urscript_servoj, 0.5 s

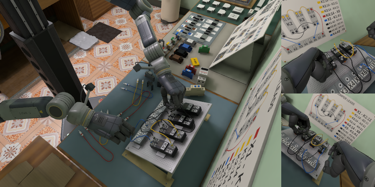R joints 77 33 -102 108 8 -36 31, 527 -134 125, 46 19 -87, 85 20 50, 10, tips 17 29 106, 18 65 108, 6 43 74, -10 40 66, -21 39 60. L joints 45 49 -91 85 21 -21 48, 601 43 110, 34 -43 -84, -85 23 -47, 0, tips 19 -39 106, 20 -50 106, 7 -45 63, -11 -43 56, -22 -42 51. Torso joints 614. Base. Camera 746 -315 734, -37 46 -80, 82 58 -5
servoj([1.3440, 0.5746, -1.7717, 1.8866, 0.1403, -0.6203, 0.5399]) # right
rq_move(228) # right
set_thumb([0.017, 0.029, 0.106]) # right
set_index([0.018, 0.065, 0.108]) # right
set_middle([0.006, 0.043, 0.074]) # right
set_ring([-0.010, 0.040, 0.066]) # right
set_little([-0.021, 0.039, 0.060]) # right
servoj([0.7779, 0.8487, -1.5843, 1.4752, 0.3743, -0.3699, 0.8322]) # left
rq_move(255) # left
set_thumb([0.019, -0.039, 0.106]) # left
set_index([0.020, -0.050, 0.106]) # left
set_middle([0.007, -0.045, 0.063]) # left
set_ring([-0.011, -0.043, 0.056]) # left
set_little([-0.022, -0.042, 0.051]) # left
set_torso([0.614])
set_base([0.000, 0.000, 0.0000])

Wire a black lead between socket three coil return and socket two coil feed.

servoj([1.3354, 0.5766, -1.7640, 1.8831, 0.1433, -0.6224, 0.5402]) # right
servoj([0.7692, 0.8376, -1.5832, 1.4545, 0.3678, -0.3676, 0.8294]) # left
set_thumb([0.019, -0.045, 0.103]) # left
set_index([0.021, -0.044, 0.104]) # left
set_middle([0.007, -0.044, 0.066]) # left
set_ring([-0.011, -0.042, 0.059]) # left
set_little([-0.021, -0.041, 0.054]) # left
set_base([0.000, 0.000, -0.0003])
